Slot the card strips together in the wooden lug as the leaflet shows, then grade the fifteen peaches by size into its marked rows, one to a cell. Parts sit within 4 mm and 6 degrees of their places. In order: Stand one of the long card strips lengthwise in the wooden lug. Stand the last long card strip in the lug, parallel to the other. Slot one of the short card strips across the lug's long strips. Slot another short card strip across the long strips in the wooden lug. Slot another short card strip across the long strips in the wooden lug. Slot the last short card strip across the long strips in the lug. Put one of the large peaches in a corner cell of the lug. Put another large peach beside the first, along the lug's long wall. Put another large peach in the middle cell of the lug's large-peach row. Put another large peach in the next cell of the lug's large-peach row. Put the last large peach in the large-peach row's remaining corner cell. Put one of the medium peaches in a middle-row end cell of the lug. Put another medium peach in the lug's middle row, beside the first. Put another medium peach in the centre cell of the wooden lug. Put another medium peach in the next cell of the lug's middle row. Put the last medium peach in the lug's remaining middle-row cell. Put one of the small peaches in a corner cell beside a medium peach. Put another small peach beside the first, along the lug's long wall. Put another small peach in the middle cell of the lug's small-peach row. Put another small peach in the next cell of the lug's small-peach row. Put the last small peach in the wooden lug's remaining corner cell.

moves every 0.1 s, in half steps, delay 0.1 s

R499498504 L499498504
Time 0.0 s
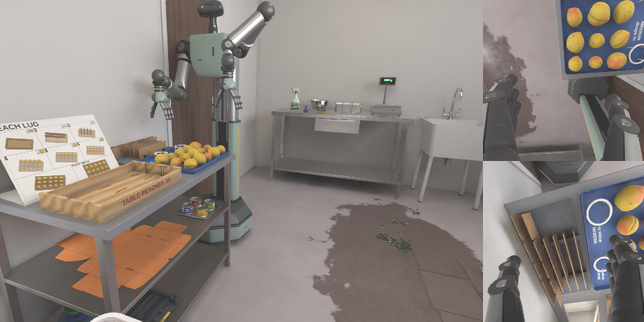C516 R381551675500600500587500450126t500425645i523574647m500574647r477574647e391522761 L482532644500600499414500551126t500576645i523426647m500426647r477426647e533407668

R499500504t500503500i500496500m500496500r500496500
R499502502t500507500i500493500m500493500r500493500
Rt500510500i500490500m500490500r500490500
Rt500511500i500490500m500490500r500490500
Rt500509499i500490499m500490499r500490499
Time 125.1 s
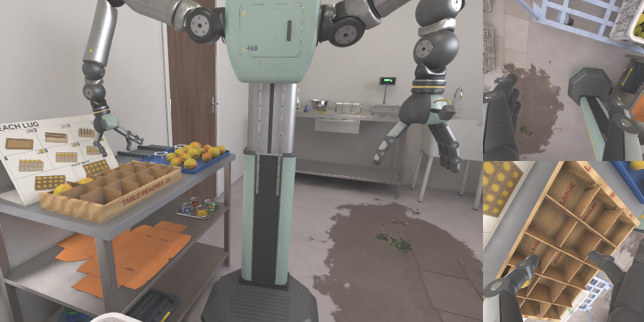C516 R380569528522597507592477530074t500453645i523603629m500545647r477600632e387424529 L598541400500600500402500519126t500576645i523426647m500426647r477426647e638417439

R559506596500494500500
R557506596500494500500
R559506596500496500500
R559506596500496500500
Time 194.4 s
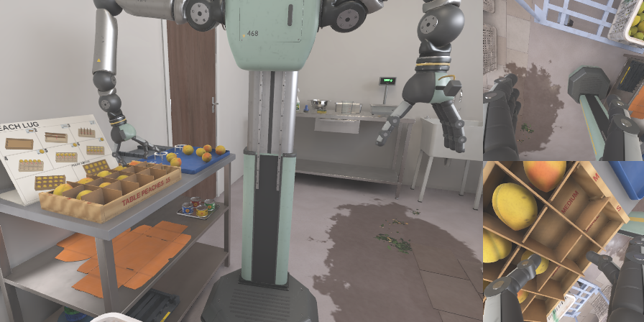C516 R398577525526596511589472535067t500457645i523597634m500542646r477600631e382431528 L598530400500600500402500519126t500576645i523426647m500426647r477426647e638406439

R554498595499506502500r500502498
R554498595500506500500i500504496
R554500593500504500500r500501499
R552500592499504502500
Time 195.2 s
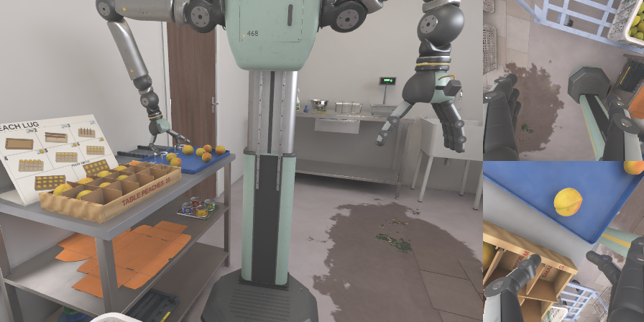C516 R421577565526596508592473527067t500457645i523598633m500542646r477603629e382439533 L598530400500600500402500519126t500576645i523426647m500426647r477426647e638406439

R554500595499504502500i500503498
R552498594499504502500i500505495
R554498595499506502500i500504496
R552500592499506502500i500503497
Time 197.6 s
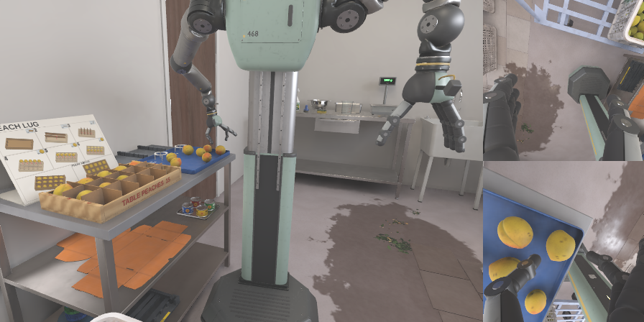C516 R471583652524597503597476510067t500457645i523602629m500542646r477603629e432480589 L598530400500600499402500519126t500576645i523426647m500426647r477426647e638406439

R501520496
R503536497
R502546499t500501500m500499500
R506542500t500505500m500495500
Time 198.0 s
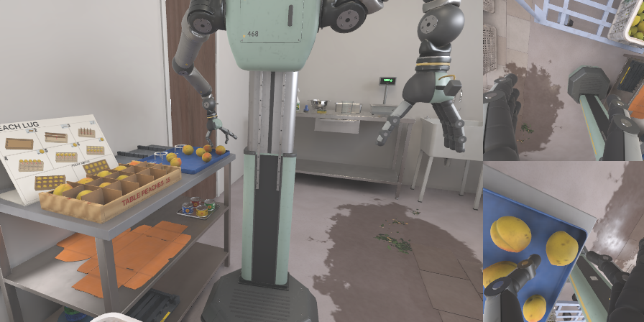C516 R471589652524597503597476510067t500457645i523602629m500542646r477603629e434482589 L598530400500600499402500519126t500576645i523426647m500426647r477426647e638406439

R506532500500498500500t500508500m500492500
R504518501t500511500m500489500
R502506501t500511500m500489500
R500500500t500502500i500500501m500495500r500499501
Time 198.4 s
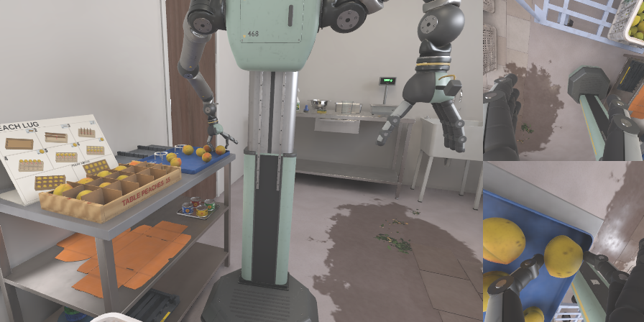C516 R472595652524597503596476510054t500463645i523602629m500536647r477603629e440485589 L599530400500600499402500519126t500576645i523426647m500426647r477426647e638406439

Rt500506499i500496504m500487498r500496504
R498502499t500511497i500494505m500479495r500494505
Ri500492506r500494505
Rt500514497i500493505m500478495r500494505
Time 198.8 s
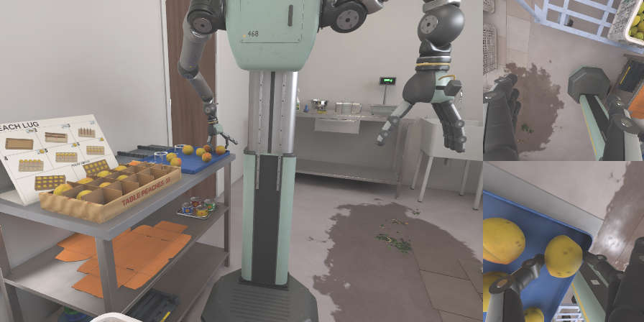C516 R472595652524597503596476510052t500464645i523597634m500534646r477597634e439485589 L598530400500600499402500519126t500576645i523426647m500426647r477426647e638406439

Ri500493505r500494505
R500488500i500493504r500493505
R500470500i500493504m500480495
R498444499i500493504
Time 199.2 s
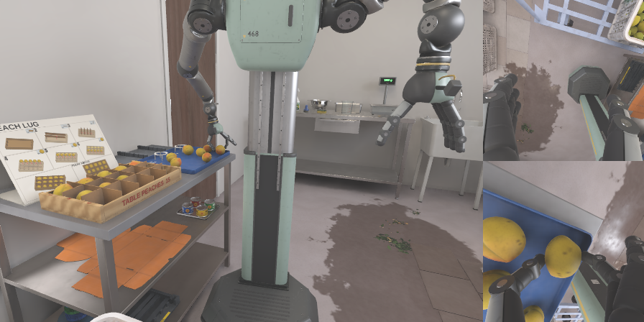C516 R472592652524597503597476510050t500465645i523588640m500532646r477590639e437484589 L599530400500600499402500519126t500576645i523426647m500426647r477426647e638406439

R494422492i500493504r500496503
R485416477i500493504r500495503
R475426460500498500500i500493503r500496502e423474463
R461446438498494499500r500499500
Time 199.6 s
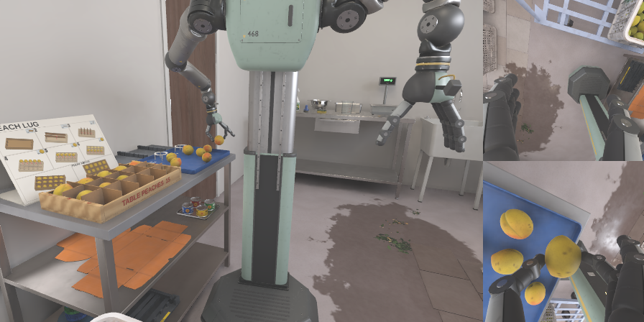C516 R469576647523597504597476511050t500465645i523580644m500532646r477585642e421477584 L599530401500600499402500519126t500576645i523426647m500426647r477426647e638406439

R450468423499494498500r500499501
R444486413501494498500r500496502
R443494410501492498500r500497502
R445498411499492498500r500501499
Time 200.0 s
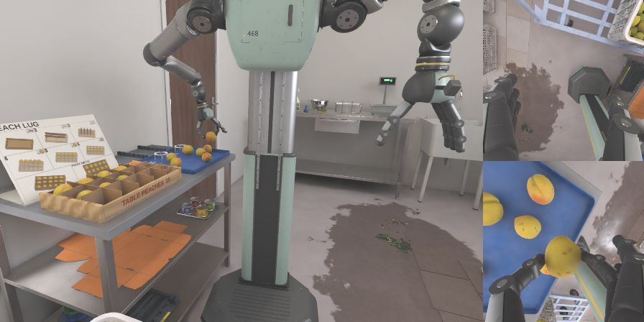C516 R457571628524597505595475517049t500465645i523577645m500532646r477582644e402471568 L598530400500600499402500519126t500576645i523426647m500426647r477426647e638406439

R444500413499494498500r500500499
R444500413501494498500
R444500413501494498500r500498501
R444500413499494498500r500495502
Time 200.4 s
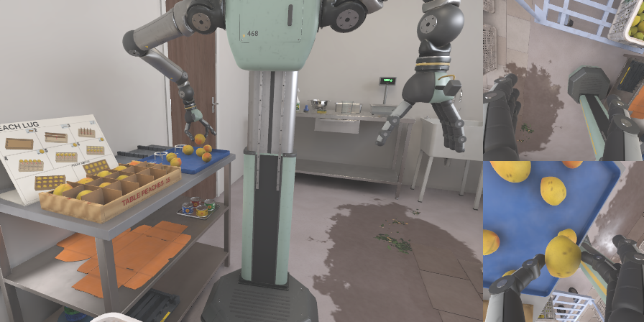C516 R444571609525597507594474522049t500465645i523577645m500532646r477582643e390461553 L598530400500600499402500519126t500576645i523426647m500426647r477426647e638406439

R444500413499494498500
R444500413501492498500
R444500413500492500500
R446498413500494500500
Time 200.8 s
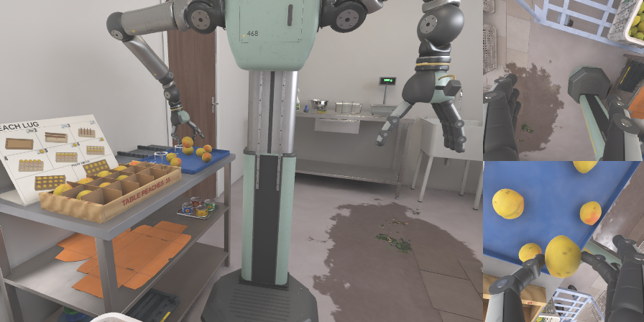C516 R432571589525596508593473527049t500465645i523577645m500532646r477578645e384447540 L598530400500600500402500519126t500576645i523426647m500426647r477426647e638406439

R446498413501494498500
R444500415501492498500
R444500415499492498500
R444498413499494498500
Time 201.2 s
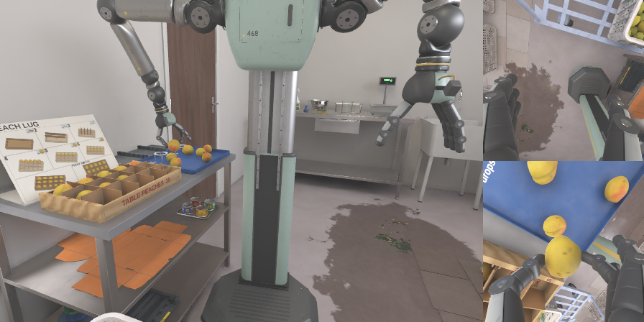C516 R421571572526596510591472532049t500465645i523577645m500532646r477578645e382437533 L598530400500600500402500519126t500576645i523426647m500426647r477426647e638406439

R447498412501494498500
R449500412500494500500
R448500408500494500500
R451498411e503478495
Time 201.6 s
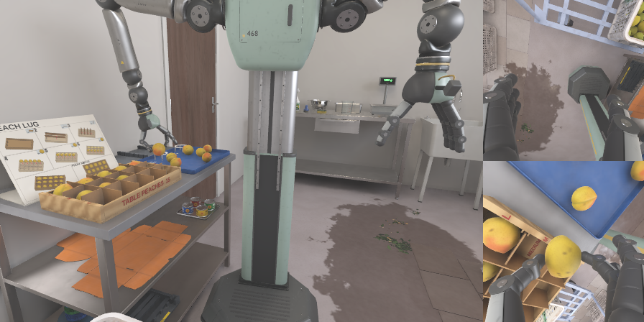C516 R408571552526596511589472536049t500465645i523577645m500532646r477578645e383428528 L598530400500600500402500519126t500576645i523426647m500426647r477426647e638406439

R452498409500496500500e503486503
R455502412500496500500
R460508415
R470530434500498500500
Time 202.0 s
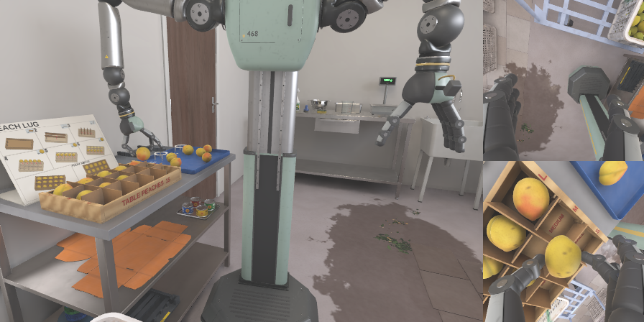C516 R397572529526596512588471538049t500465645i523577645m500532646r477578645e383426527 L598530400500600500402500519126t500576645i523426647m500426647r477426647e638406439

R480552458
R496564484
R506564500
R511552507
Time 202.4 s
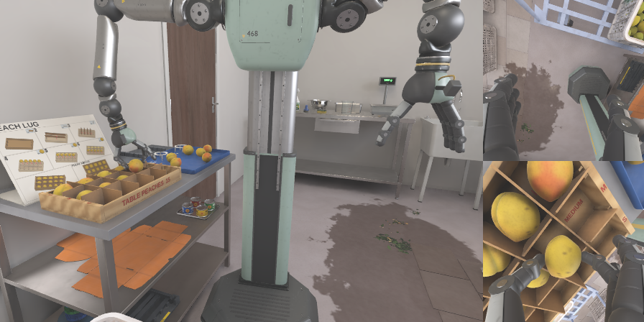C516 R394585523527596512587471539049t500465645i523577645m500532646r477578645e382441531 L598530400500600500402500519126t500576645i523426647m500426647r477426647e638406439

R511536507
R507518504
hold
hold
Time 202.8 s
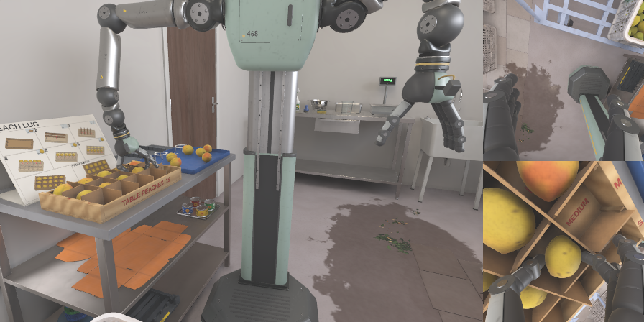C516 R396591524526596512587471539049t500465645i523577645m500532646r477578645e382447532 L598530400500600500402500519126t500576645i523426647m500426647r477426647e638406439

hold
Rt500511498m500483496
Rt500505500m500493499
Rt500499500m500501500
hold
